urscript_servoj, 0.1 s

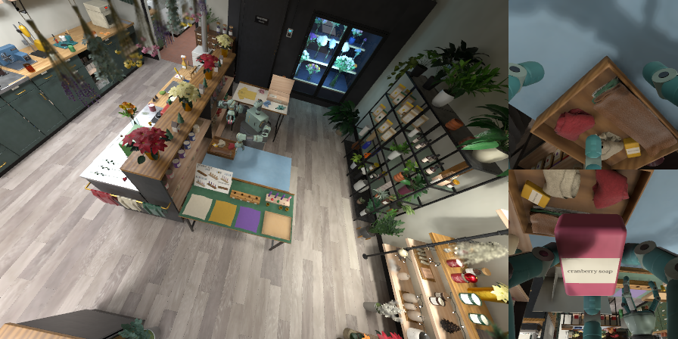R joints 99 37 -49 122 -126 133 115, 409 -118 364, 32 32 -89, -30 93 22, 53, tips 0 -37 146, 29 15 146, -29 16 146. L joints 116 35 -110 82 -103 108 31, 555 231 240, 0 0 -100, 93 37 0, 99, tips 0 58 147, 50 -29 147, -50 -29 146. Torso joints 317. Base. Camera 1586 1170 1896, -49 -30 -82, -71 68 18
servoj([1.7347, 0.6441, -0.8510, 2.1268, -2.1914, 2.3263, 2.0061]) # right
rq_move(160) # right
set_thumb([0.000, -0.037, 0.146]) # right
set_index([0.029, 0.015, 0.146]) # right
set_middle([-0.029, 0.016, 0.146]) # right
servoj([2.0333, 0.6064, -1.9208, 1.4350, -1.7918, 1.8773, 0.5339]) # left
rq_move(77) # left
set_thumb([0.000, 0.058, 0.147]) # left
set_index([0.050, -0.029, 0.147]) # left
set_middle([-0.050, -0.029, 0.146]) # left
set_torso([0.317])
set_base([0.000, 0.000, 0.0000])

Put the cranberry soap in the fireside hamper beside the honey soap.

servoj([1.7352, 0.6450, -0.8504, 2.1268, -2.1911, 2.3265, 2.0057]) # right
rq_move(187) # right
set_thumb([0.001, -0.022, 0.141]) # right
set_index([0.016, 0.001, 0.140]) # right
set_middle([-0.022, 0.010, 0.144]) # right
servoj([2.0332, 0.6053, -1.9210, 1.4347, -1.7921, 1.8777, 0.5343]) # left
set_base([-0.002, 0.003, 0.0973])
